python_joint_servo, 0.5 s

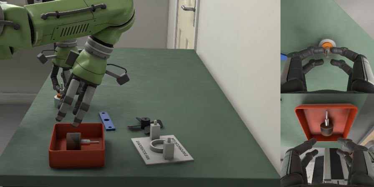R joints -42 41 44 10 128 154 -119, 417 177 951, -40 -7 -91, 17 -99 0, 55, tips 18 -36 146, 18 35 146, -18 35 146, -18 -35 147. L joints 48 -21 74 56 125 141 26, 345 493 884, 0 0 -100, -63 78 0, 13, tips 18 15 129, 18 -14 128, -18 -16 130, -18 16 130. Torso joints 708. Base. Camera 614 -730 1306, -4 95 -32, 100 5 3
right.servo_j([-0.731, 0.712, 0.776, 0.173, 2.241, 2.693, -2.086])
right.gripper.move(0.055)
right.move_thumb(0.018, -0.036, 0.146)
right.move_index(0.018, 0.035, 0.146)
right.move_middle(-0.018, 0.035, 0.146)
right.move_ring(-0.018, -0.035, 0.147)
left.servo_j([0.838, -0.362, 1.297, 0.982, 2.179, 2.467, 0.455])
left.gripper.move(0.013)
left.move_thumb(0.018, 0.015, 0.129)
left.move_index(0.018, -0.014, 0.128)
left.move_middle(-0.018, -0.016, 0.130)
left.move_ring(-0.018, 0.016, 0.130)
torso.move(0.708)
base.move(0.000, 0.000, 0.000)

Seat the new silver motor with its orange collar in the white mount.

right.servo_j([-0.732, 0.731, 0.741, 0.184, 2.249, 2.682, -2.077])
left.servo_j([0.840, -0.354, 1.238, 0.990, 2.238, 2.390, 0.510])
left.gripper.move(0.026)
left.move_thumb(0.018, 0.020, 0.135)
left.move_index(0.018, -0.021, 0.135)
left.move_ring(-0.018, 0.017, 0.130)
torso.move(0.710)
